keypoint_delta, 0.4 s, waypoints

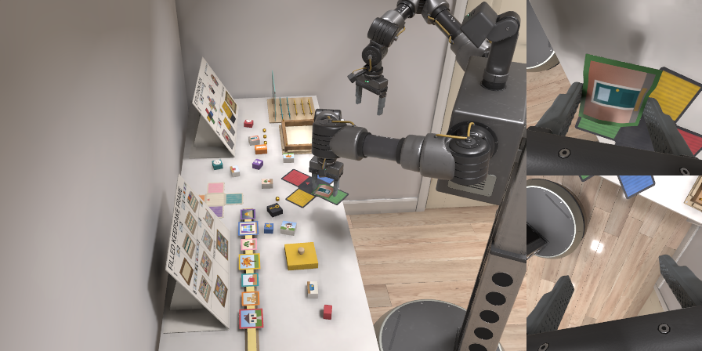R 362 1009 1744, 0 100 0, -61 0 79, 95. L 192 1224 1533, 0 100 0, -88 0 48, 68. Base. Camera 1321, -1 60 80, 100 2 0

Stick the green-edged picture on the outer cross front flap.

R500500500 L500499502505501497497500503 B500500500
